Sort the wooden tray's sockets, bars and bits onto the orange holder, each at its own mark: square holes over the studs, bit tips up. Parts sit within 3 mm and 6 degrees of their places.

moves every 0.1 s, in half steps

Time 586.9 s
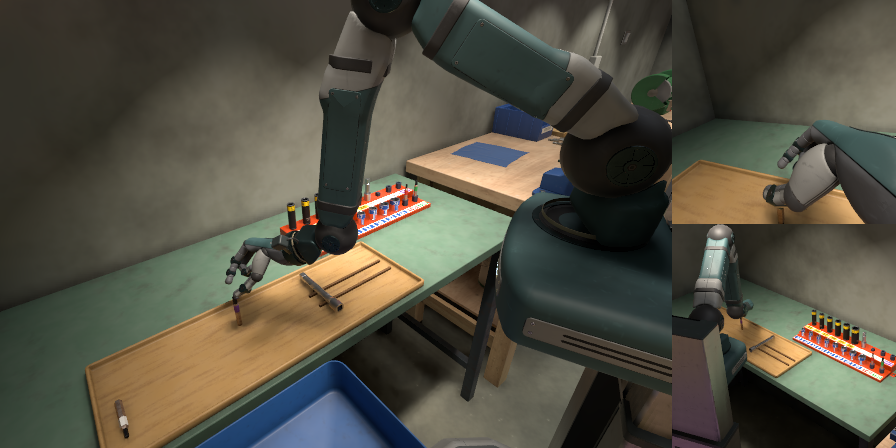C529 R447607390439572467442488581015t516523624i516563624m507544573e517490381

R498494502517486474500t500506499i500497499m500500499
R500494502515486476500t500506499i500497499m500500497
R500496502512488481500t500501500i500501500m500500501
R498496502509490486500t500502500i500499500m499500500
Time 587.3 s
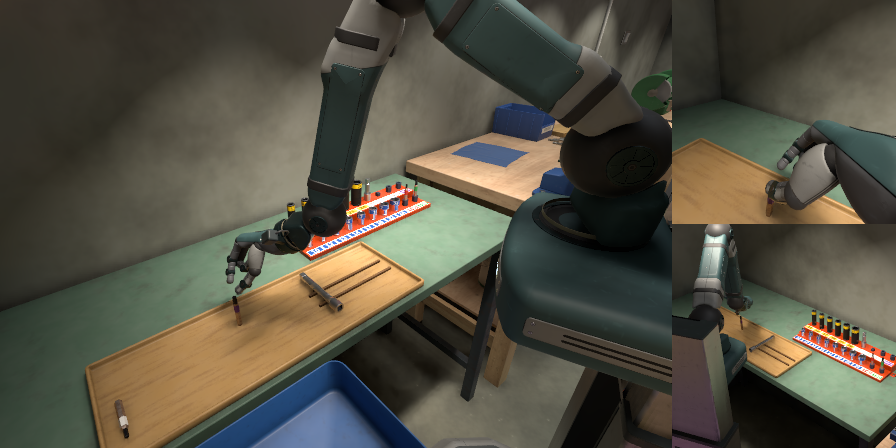C529 R448607391454584470433490574011t515527624i516562624m507544573e520485380

R498498500508492488500t500499501i500503501m500500502
R500496500506492490500t500504500i500498500m500500499
R500496500506492490500t500500501i500504501m500500501
R500498502506492488500
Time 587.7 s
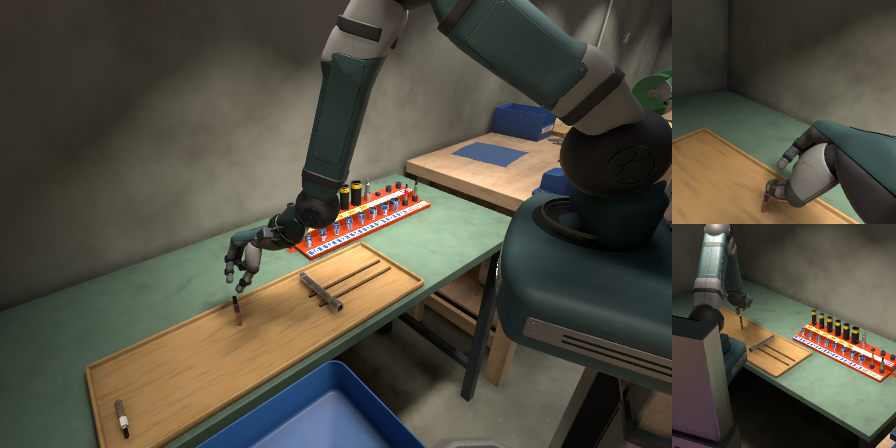C529 R448607391462588472429492570010t515528624i516564625m506544573e522483380

R500500502506492488500
R498500500506492488500t500499500m500500501
R498498500506492490500
R500498500506492490500
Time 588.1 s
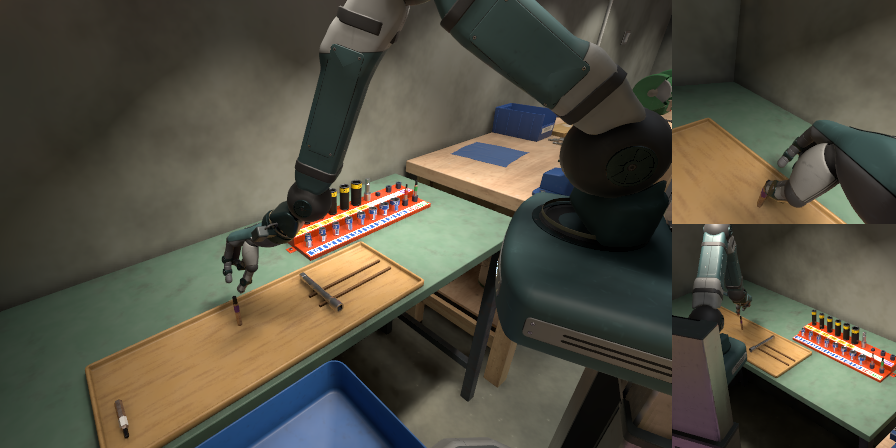C529 R448607391471592474424495565013t515527625i516566625m506544574e523481379

R500500502506492488500
R500502500506490488500
R500502500506490490500
R500506500506490490500
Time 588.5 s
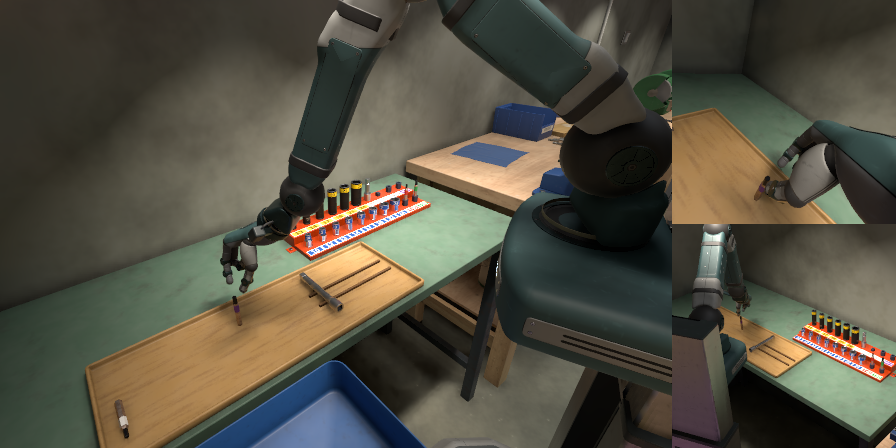C529 R448607391480595476420498559013t515527625i516566625m506544574e523481379

R498510502504492491500
R500514502503496493500
R500518500
R500512500
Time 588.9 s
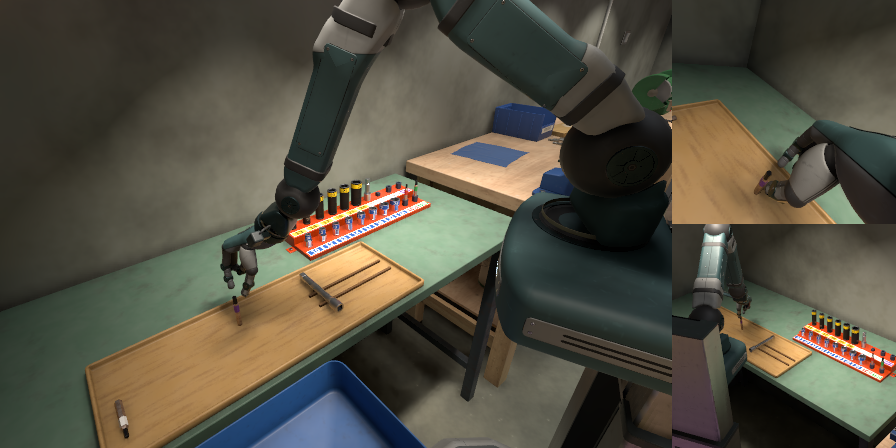C529 R448610391484596477418500557013t515527625i516566625m506544574e522482379

hold
hold
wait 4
R495504495500498500500t500504499i500498499
R488510490500496500500t500508498i500494498m500500497
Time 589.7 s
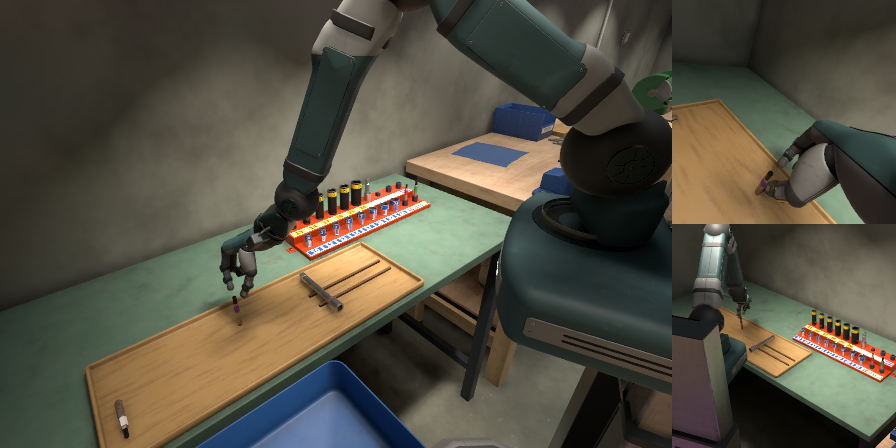C529 R448611391484596477417500556010t515529624i516565625m506544574e521483379

R488520490t500503500i500499500m500500499
R493526495t500504499i500497500m500500499
R498530498t500503500i500497500m500500497
R500532500t500498501i499502501m500500501
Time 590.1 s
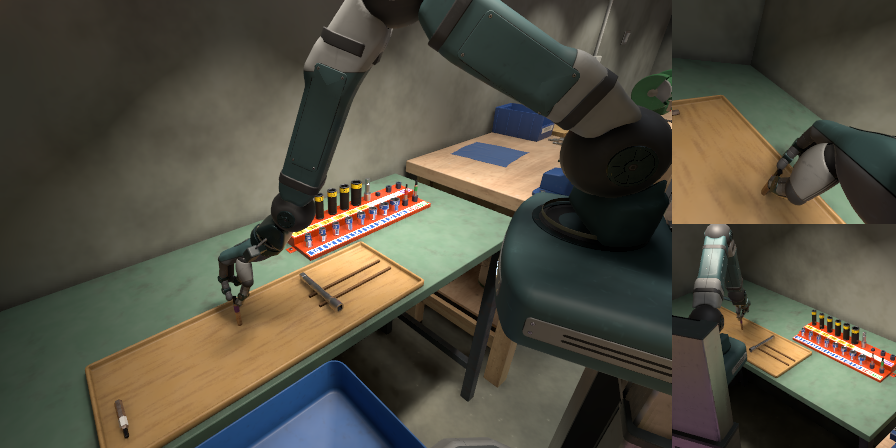C529 R446617390485596477417500556003t515534623i516561624m506544571e518487379

R500526500i499502501
R500516500
R502508500t500498500
Rm500500501
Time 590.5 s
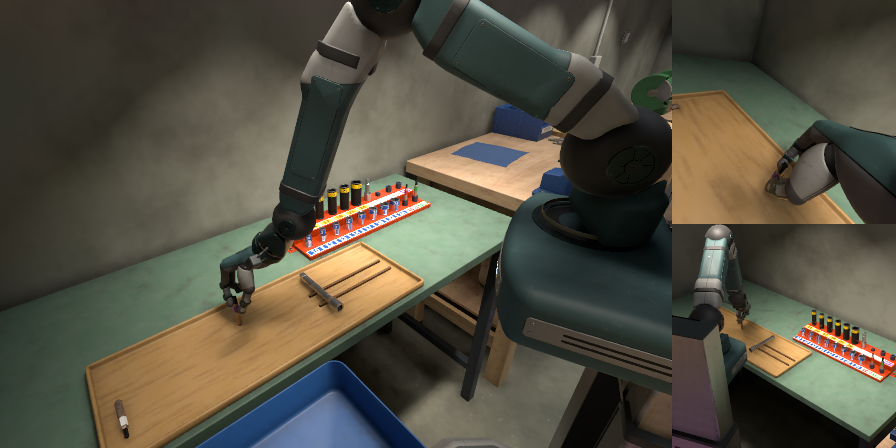C529 R446620390485596477417500556008t515530625i515564626m506543574e516490380

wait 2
Rt500505500i501494500
hold
Rt500505500i501494500
Rt500505500i501494500
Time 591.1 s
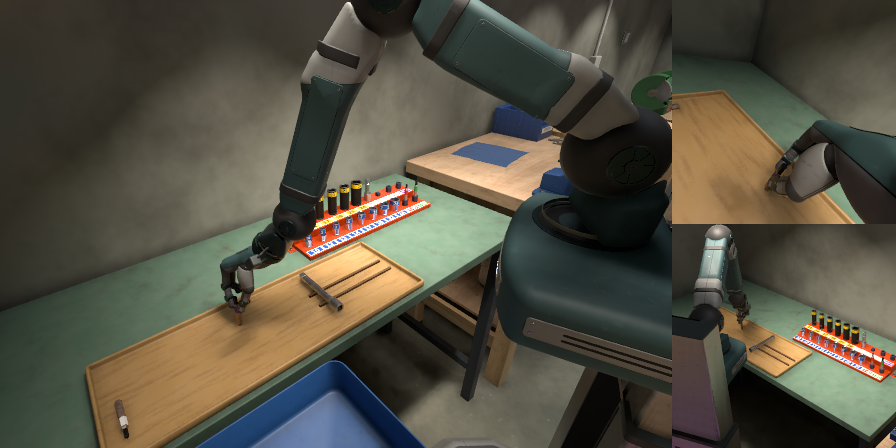C529 R446620390485596477417500556002t515534625i516558626m507543574e516490380

Rt500505500i501494500
Rt500503499i500496499m500500499
Rt501506498i501494497m500500497
hold
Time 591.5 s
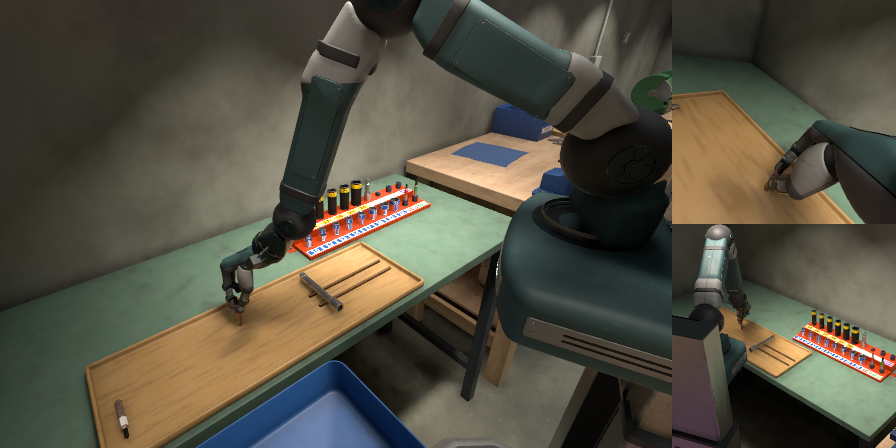C529 R446620390485596477417500556000t515535625i516556626m507544573e516490380

Rt501509498i501491498m500500497
Ri501491498m500500497
hold
Rm500500497
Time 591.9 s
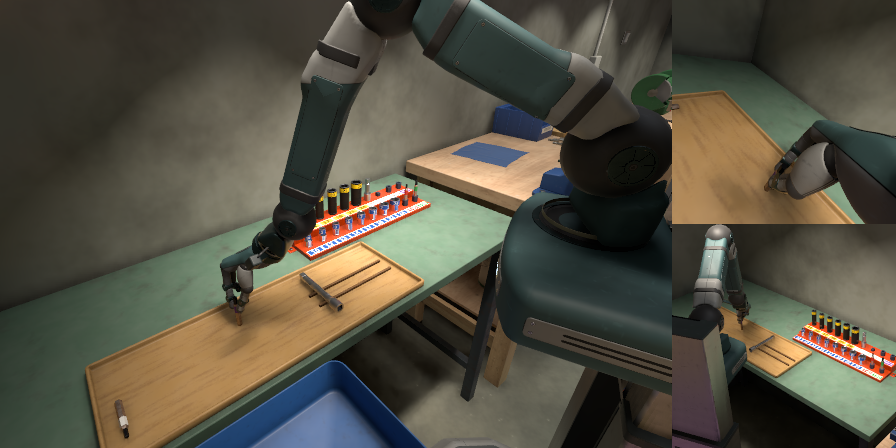C529 R446620390485596477417500556000t515536625i516556626m507544569e516490380

hold
Rm500500497
R500504500
R500506500502498500500
R498504500507488494500
